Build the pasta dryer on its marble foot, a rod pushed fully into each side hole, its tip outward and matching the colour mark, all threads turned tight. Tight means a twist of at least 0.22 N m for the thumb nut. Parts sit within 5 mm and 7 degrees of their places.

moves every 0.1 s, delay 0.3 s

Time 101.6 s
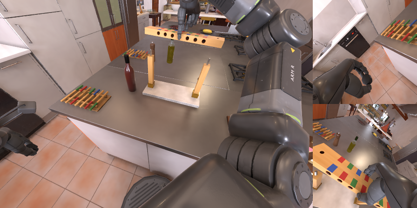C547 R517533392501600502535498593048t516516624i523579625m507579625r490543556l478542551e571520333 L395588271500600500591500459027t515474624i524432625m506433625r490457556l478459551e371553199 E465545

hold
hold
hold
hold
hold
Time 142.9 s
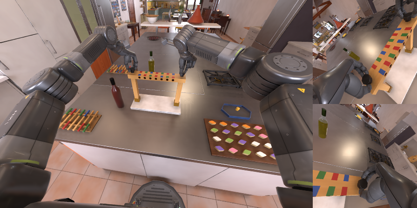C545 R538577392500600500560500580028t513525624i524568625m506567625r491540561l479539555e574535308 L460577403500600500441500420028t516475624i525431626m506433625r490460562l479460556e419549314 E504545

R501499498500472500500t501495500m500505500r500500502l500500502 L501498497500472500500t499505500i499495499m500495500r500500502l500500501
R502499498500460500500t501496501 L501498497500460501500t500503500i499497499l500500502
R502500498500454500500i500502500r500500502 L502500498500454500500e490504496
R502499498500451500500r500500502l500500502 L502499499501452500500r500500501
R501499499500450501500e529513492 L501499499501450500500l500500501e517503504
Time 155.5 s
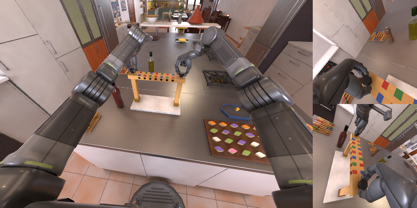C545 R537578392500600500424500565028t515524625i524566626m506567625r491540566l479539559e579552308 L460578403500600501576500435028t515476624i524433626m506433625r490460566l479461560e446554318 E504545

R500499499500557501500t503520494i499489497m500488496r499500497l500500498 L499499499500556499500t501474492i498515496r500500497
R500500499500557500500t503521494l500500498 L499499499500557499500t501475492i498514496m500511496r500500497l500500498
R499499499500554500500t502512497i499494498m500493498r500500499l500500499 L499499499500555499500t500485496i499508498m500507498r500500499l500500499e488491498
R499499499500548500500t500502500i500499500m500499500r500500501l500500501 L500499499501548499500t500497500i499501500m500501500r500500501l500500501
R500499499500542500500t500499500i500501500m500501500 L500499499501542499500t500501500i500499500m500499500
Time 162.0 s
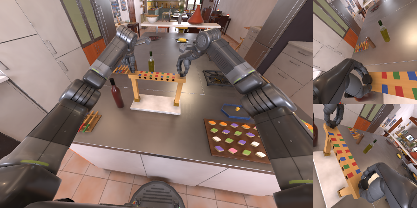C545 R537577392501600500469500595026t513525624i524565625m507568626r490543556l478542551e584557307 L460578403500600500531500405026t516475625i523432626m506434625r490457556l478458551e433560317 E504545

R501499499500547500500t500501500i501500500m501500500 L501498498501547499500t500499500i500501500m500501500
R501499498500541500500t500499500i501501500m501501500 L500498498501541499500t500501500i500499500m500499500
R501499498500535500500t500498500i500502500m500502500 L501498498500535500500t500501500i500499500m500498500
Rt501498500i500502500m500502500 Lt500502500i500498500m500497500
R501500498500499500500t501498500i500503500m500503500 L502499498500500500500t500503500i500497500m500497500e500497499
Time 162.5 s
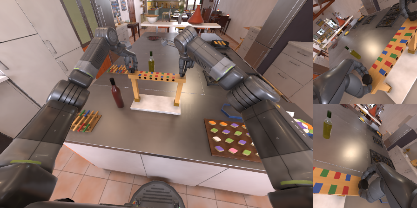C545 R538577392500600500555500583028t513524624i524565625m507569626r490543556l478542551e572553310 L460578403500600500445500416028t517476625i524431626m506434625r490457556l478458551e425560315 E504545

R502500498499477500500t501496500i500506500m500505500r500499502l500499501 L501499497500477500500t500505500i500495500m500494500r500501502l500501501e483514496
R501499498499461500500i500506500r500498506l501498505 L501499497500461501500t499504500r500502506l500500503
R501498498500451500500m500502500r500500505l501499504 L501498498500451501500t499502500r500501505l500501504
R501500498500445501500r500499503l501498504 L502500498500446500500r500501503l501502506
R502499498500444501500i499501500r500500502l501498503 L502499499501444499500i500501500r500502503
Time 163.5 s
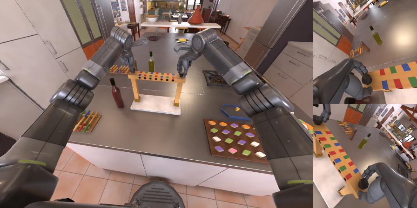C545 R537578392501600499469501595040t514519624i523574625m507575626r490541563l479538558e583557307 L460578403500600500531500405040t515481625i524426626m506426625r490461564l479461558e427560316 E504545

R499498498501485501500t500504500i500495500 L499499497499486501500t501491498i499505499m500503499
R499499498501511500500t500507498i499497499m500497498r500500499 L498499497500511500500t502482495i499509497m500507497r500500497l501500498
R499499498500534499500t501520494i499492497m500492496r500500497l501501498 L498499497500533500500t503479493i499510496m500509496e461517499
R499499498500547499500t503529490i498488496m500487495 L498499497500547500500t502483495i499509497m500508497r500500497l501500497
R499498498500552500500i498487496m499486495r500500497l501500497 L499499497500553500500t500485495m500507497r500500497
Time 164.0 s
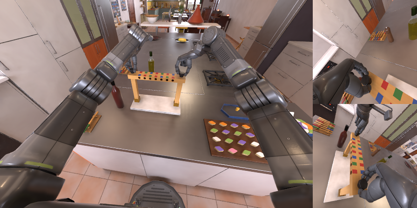C545 R537578392499600500423500564028t515524625i524568626m506567626r490540566l478539559e577554308 L460578403500600500576500435027t514475625i524433626m506432626r490460566l478461559e446551317 E504545

R499498498500554500500t504528490i498486496m499485495r500500497l500500498 L499498498500555499500t500483495m500508497r500500497l500500498
R499499499500556500500r500500497l500500498 L500498499500556499500t500482495i498510497r500500497l500500498
R499499499501556500500t503522493i498489497m500488496l500500498 L500499499500556499500t500483495e485496497
R499498499501552500500t501510498i499496499m500495498r500500501l501500500 L500498499501552499500t500493498i499504499m500503499r500499500
R500498499500545500500t500499500i500501500m500501500l500500501 L499498499501545499500t500501500i500499500m500499500r500500502l500500501e505483503
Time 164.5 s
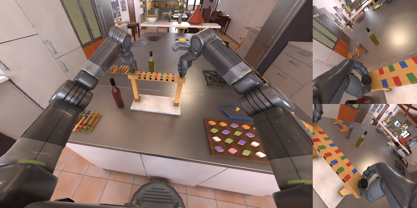C545 R537578392500600499496501600025t514527624i524567625m506567625r490540562l479540556e583557307 L460578403500600500504500400026t516474624i524433625m506432625r490460561l479460555e427560316 E504545

R500499499499540500500i500501500m500501500 L500498499501540499500t500501500i500499500
R500499498500529500500t501499500i500502500m500502500l500500501 L501498499500529500500t500501500i500498500m500498500
R500499497500511500500t501499500i500502500m500502500 L502498498500512500500t499502500i500498500m500497500
R502499498500490500500t501496500i500505500m500504500 L502498497500490500500t499504500i500495500m500495500
R502499498499470500500t501495500m500505499r500500502l500500502 L501499497500470500500t499504500i500495500r500500502l500500502e486525495
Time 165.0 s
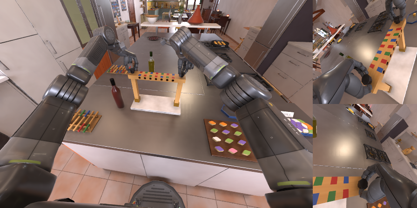C545 R537578392500600500569500572029t513524624i524568625m506569625r490540562l479540556e566552311 L460578403500600500431500428030t517476624i524431625m506431625r491460561l479460555e425555315 E504545

R501499498500456500500m500503500 L501499497500456500500i500497500l500501502e491528496
R501499498500447500500r500500502 L501498498500447500500r500500503l500501502
R502500498500442501500r500500502l500500501e537510490 L502498499500443500500l500500502
R502499499500443501500 L503499499501443500500t499501500
R501499499500444501500t500502500i500499500m500498500l501500501e515500494 L502499499500444500500t499498500i500502500m500501500r500500502
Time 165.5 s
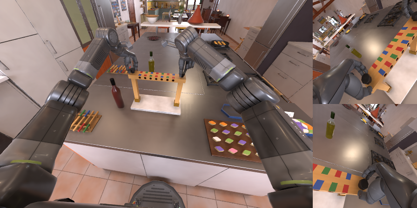C545 R537578392501600500537500593039t515520624i524574625m506574625r490540564l478539558e573554310 L460578403500600499463500407039t516480624i524426625m506426625r491460563l478461557e424560315 E504545

R500498499500447501500t500505500i500496500m500495500 L501498499500447501500t499495500i500505500m500506500l501500501
R500498499501450501500 L500498499500450501500t500495500i500505500m500504500
R499499499501457501500t500504500i500496500m500495500 L500499498500457501500t500496500i500505500m500504500
R499499499501475500500t500503500i500496500m500495500 L499499498500474500500t500496500i500505500m500504500
R499498498500498500500t500499500i500496500 L499499498499498500500t500499500
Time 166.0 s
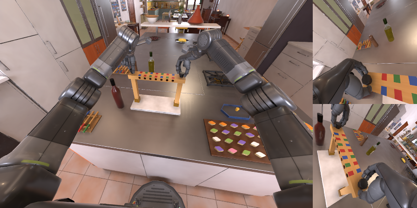C545 R537578392501600499445501584034t515523624i524571625m506571625r490540566l479539559e583556307 L460578403501600500555500416033t515477624i524429625m506429625r491460566l479461559e434559317 E504545

R499498497500522499500t500501500i500498500m500499499 L498499497499522500500t501492498i499504499m500503499r499500499l500500499
R500499498500539500500t501515497i499496499m500494497r500500499l500500499 L498499497500539500500t502479494i498509497m499507497r500500497l500500498
R499499498500548500500t502527492i498491497m500488495r500500497l500500497 L498499497500548500500t502471490i498513496m499511496r500500497l500500497
R499499498500552500500t504531489i498487496m500485494 L499499498500553500500t502473491r500500497
R499499499500555500500t503527490i498487496r500500497l500500497 L499499499500556500500i498515496m500512496r500500497l501499497
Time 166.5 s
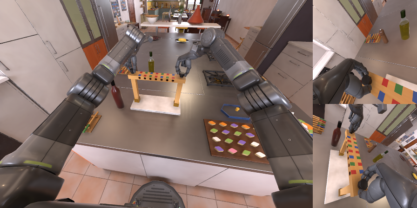C545 R537578392501600499437501577029t515523624i524567625m506567625r490540566l479539559e580555308 L460578403500600500564500423027t516475624i524433626m506432625r490460566l479461559e442555318 E504545

R499499500501556500500r500500497 L499499499500556499500t501475492r500500497
R499499499501555500500t502517495i499492498m500490497r500500499 L500499499500555499500t500484496i499509498m500507498r500500499l500500499e488492498
R499499499500548500500t501504499i500498499m500498499r500500501l500500501 L500499499501548499500t500496499i500502499m500502499r500500501l500501501
R500499499500542500500t500499500i500501500m500501500r500500502 L500499499501543499500t500501500i500499500m500499500r500500502
R500499498500537500500t500499500i500502500m500501500 L501499499500537499500i500498500m500498500l500500501
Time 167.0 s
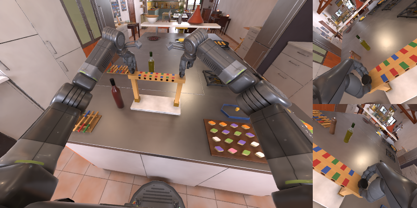C545 R537578392500600500532500595025t514527624i524567625m506567625r490540561l479540555e577554309 L460578403500600499468499405026t516474624i524433626m506433625r490460561l479460555e425561315 E504545

R501499498500522500500t501499500i500502500m500502500 L501499498500522500500t499501500i500498500m500498500l500500501
R501499498499504500500t501498500i500503500m500502500 L502499497501504500500t499502500i500498500m500497500
R502499498499481500500t501495500i500504500m500505499r500500501l500500501 L501499497500481500500t499505500i500495500m500495500r500500501l500500501
R501499498500464500500i499504500m500504500r500500502l500500502 L501499498500464500500i500496500r500500502l500500502e488525495
R502499498500452500500 L501498498500452500500
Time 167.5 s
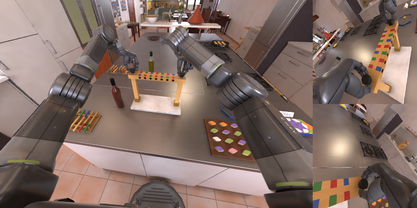C545 R537578392500600500573500568031t514524624i524569625m507570625r491540563l479540556e563551311 L460578403500600500427500432031t516476624i524430626m506430625r491460563l479461557e430554316 E504545

R501499498500446500500e539511490 L502498498500447500500l500500502
R502499498500444501500r500500501l500500501 L502498499500444500500m501500500r500499501
R501499499500445501500e521505493 L502499499500445500500
R501499499500445501500t500503500i500498500m500497500 L501498499500445500500t499496500i500504500m500503500
R500498499500448501500t500505500i500492500m500495500 L500498499500447500500t499495500i500506500m500504500
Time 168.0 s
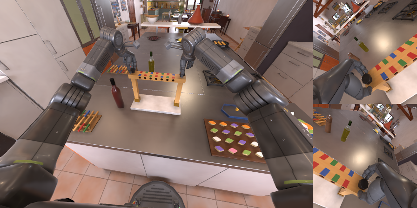C545 R537578392501600499511500599039t515520624i523574625m507574625r491540565l478540558e578555309 L460578403500600500489500401040t516480624i524426626m506426625r491460565l478461559e425563315 E504545

R500498499500451501500i500494500m500495500 L500499499500450500500i500506500m500504500
R499498499501462501500t500503500m500495500 L500499498500462501500t500496500i500506500m500504500
Rt500503500i500501500m500495500 Lt500501500m500504500
R499499498501505500500t501510498i500495499m500496498r500501499 L499499497499506500500i500501499m500504500
R499499497500528499500t502521494i499490497m499492496r500500497l501500498 L498499497499528500500t501493499i499504499m500502500
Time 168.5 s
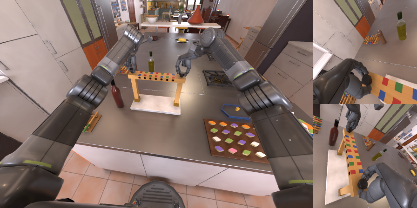C545 R537578392500600499429501571030t515524624i523568625m506569625r491540566l478540559e580555308 L460578403501600501571500430031t514476624i524431626m506430625r491460566l478461559e441556318 E504545

R499499498500543499500t502527491i498487497m499488495 L498499498500542500500t502479495i498509498m500506498r499500498l501500498
R499499498500550500500t503526491r500500497l501501497 L499499498500550500500t502476493i498512497m500507497r499500497e458518495
R499499499500553500500t504529489i498485495m500486494r500500497 L499499498500553499500t501477493i498514496m500508496l501500497
R499499499500555500500t504528490i498486496m500486495l500500498 L500499498500556499500t501477492i498516495m500510496r500500497
R499499499500556500500t503526491m500487495r499500497l500500498 L500499499500556499500t501477493r500500497l501500497
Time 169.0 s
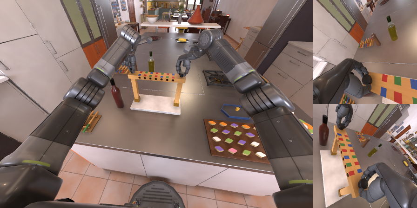C545 R537578392500600500463500593025t515527623i523567625m506567625r491540563l479540557e584557307 L460578403500600500538500407026t515474624i524432626m506433625r490460564l479461558e433561317 E504545

R500499499500553500500t502513497i499493499m500493498r500500499l500500499 L500499499500553499500t501488497i499508498m500505498r500500499l500500499e492491498
R500499499500547500500t500501500i501500500m499500500r500500501l500500501 L500499499501546499500t501500500i500499500m500500501r500500502l500500501
R500499499500541500500t500499500i500501500m500501500 L500499499501540499500t501501500m500499500r500500502
R501499498500533500500t500499500i500502500m500502500 L501499498500533500500t500501500i500498500m500498500
R501499498500517500500t501499500i499502500m500502500 L502499498500517500500t499501500i500498500m500497500l500500501
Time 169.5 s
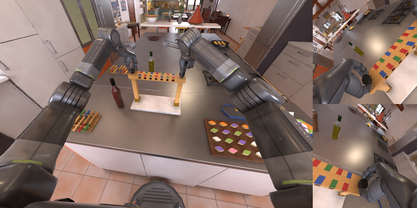C545 R537578392500600500544500590026t514526624i523567625m506567625r490540560l479540554e575554309 L460578403500600500455500411026t515474624i524433626m506433625r490460561l479461555e425561315 E504545

R501499497500497500500t501498500i500503500m500502500e503497500 L502499498500497500500t499502500i500498500m500497500
R501499498500475500500t501496500i500504500m500504500r500500502l500500502 L501499497500475500500t499505500i499495500m500495500r500500501l500500501e483514497
R502499498500459500500i500504500 L501498497500460501500r500500502l500500502
R502499498499450500500r500500502 L501499497500451500500i500498500
R501500498499446500500t500498500r500500502l500500501 L502499498500446500500r500500502
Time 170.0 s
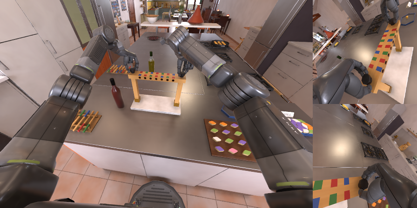C545 R537578392500600500568500573033t514523624i523570625m506571625r491540561l479540556e564550311 L460578403501600500432500426033t515477624i524429626m506429625r490460563l478461557e429555316 E504545

R501499499500444501500i500501500l500500501 L502499499500444500500l501500501
R501499499500444501500r500500502e519504493 L502498500501444500500
R501499499501446501500t500505500i500495500m500495500l501499502 L501498500500447500500t500495500i500507499m500505500
R501498499501449501500i500495500 L500498499500449500500
R499498499500452501500i500495500m500495500 L500498498500452500500t500495500i500506500m500505500
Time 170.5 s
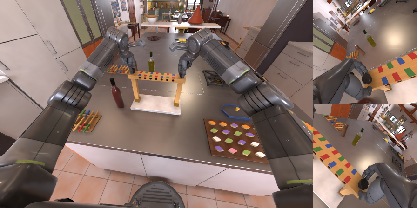C545 R537578392501600499486501599040t515519624i523574625m506574625r491540565l478540558e582556308 L460578403500600500514500401040t515481624i524425626m506426625r490460566l479461559e425561315 E504545

R499498498500466501500t500503500i500495500m500495500 L500499497500466501500t500496500i500504500m500505500
R498499498501484501500t500503500i500495500 L499499497500484501500t500498500i500501500m500501500
Rt501508499i500497499m500497499l500500499 L498499497t502487497i499505498m500506498r500499498l500500498
Rt502520494i499491497m500492496r500501498l500500497 Lt503476493i498510497m499510496r500500497
R500499498t503530489i498487495m500487494r500500497 Lt503474491i498511496m499511495r500500497l501500497
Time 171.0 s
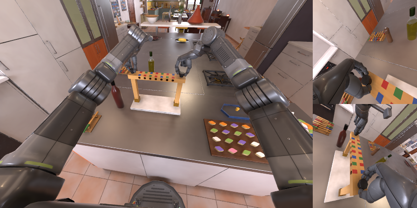C545 R537578392500600500422500562029t515524624i524567626m506567626r491540566l479539560e577553308 L460578403500600501578500437029t514476625i524433625m506432625r490460566l479461560e446552318 E504545

Rt502527491i498487496l501500497 Lt503474491i498513496m499513495r500500497
Ri498485496m499486495r499500497l501500497 Lt503475492r500500497l501499497
Rr499500497 Lr500500497
R500499498t502524492i498486496m499487495r500500497l500500498 Li498513497r500500497l500500498
Rt502523493i498488497m500489496r500501497l500500498 Lt503477492i498512497m500512496r500499497l500500498
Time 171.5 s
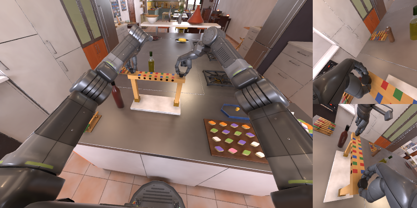C545 R537578392500600500422500562025t515527624i524567625m507567625r491540563l479539556e578554308 L460578403500600500578500437025t515473624i524433625m505433625r490460562l479461556e446552318 E504545

Rt501521494i499489497m500490497l500500498 Lt502478493i499511497m500511496l500500498
R500499499t501519494r500501498l500501498 Lt502479494m500510497r500499498l500499498
Rt501518495i499490497m500491497r500501498 Lt502481494i499510497
R499499498500507499500t501517496i498491498m500492497 L500499498500507500500t502482495i498509498m500509497r499499499l500499499
R500499498500524499500t500516496r499501499l500501499 L500499499500524499500t501483495l500499499
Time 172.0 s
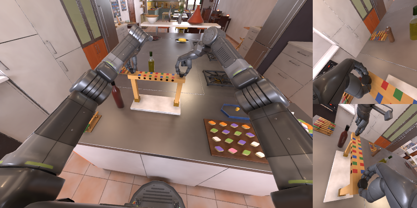C545 R537578392500600500422500562026t515526624i524567625m506567625r490540559l479539553e578554308 L460578403500600500578500437025t515473624i524434625m505433625r490459558l479460553e446552318 E504545

R500499498500539500500t501516496i499492498 L499499498500539499500r500499499e457517499
R499499498500548500500r500501499l500501499 L498500498500548500500m500508497r500499499
R497499498500553500500i499493498m500493497r500501499 L498500498500553500500r500499499
R497499499500555500500t503515496r500501499 L499500499499555499500
R498499499500556500500 L499500499499557499500
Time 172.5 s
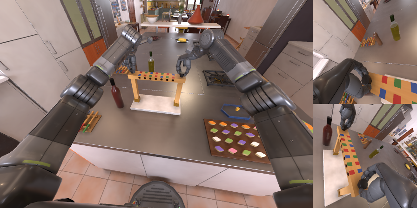C545 R538578392500600500450500586026t514526624i524566625m506567625r490542557l478541551e583556307 L460578403500600500550500414026t516474624i524433625m506433625r490458556l478458551e437556317 E504545

R499499499500554500500t502510498i499496499m500495499 L500501499500554499500t500489497i499506498m500506498e489494498
R499499499501549500500t500502500i500499500m500499500 L500500499501549499500t500497500i500501500m500501500
R499499499500542500500t500499500i500501500m500501500 L499500499501542499500t500501500i500499500m500499500
R500499498500537500500t500499500i500501500m500501500 L500500499500537500500i500498500m500498500
R500499498500523500500t501498500i500502500m500502500 L501500498500522500500t499501500i500498500m500498500
